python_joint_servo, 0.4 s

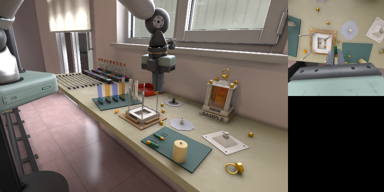R joints -3 42 14 87 -5 46 -53, 629 146 891, 7 12 -99, 93 -35 2, 8. Torso joints 498. Base. Camera 715 -400 1052, -23 91 -33, 96 26 5
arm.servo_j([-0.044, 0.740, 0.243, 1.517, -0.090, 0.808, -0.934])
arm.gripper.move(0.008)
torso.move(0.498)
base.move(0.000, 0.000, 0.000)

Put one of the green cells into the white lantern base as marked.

arm.servo_j([0.050, 0.680, 0.421, 1.639, -0.196, 0.730, -1.499])
arm.gripper.move(0.000)
